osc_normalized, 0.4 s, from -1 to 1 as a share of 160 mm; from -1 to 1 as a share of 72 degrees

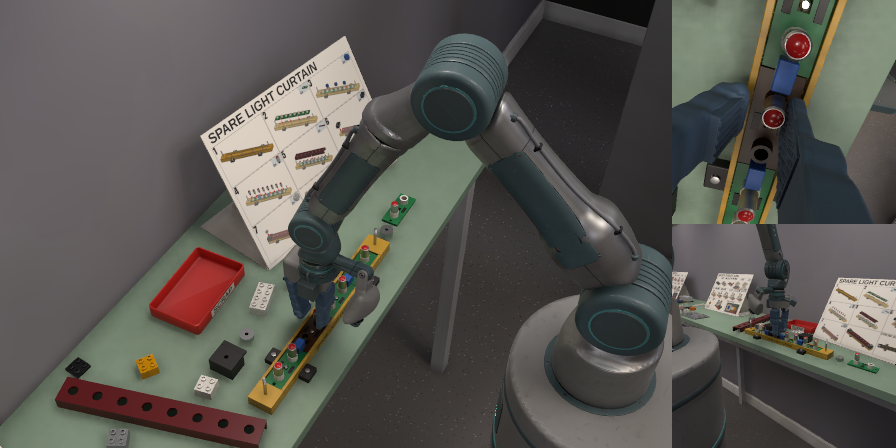R 512 27 44, 0 0 -100, -100 9 0, 26. Base. Camera 75 899 1276, 30 -64 -71, -91 -42 0

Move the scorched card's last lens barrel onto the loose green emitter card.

[0.002, -0.002, -0.002, 0.000, 0.000, 0.000, 1.00, 0.000, 0.000, 0.000]
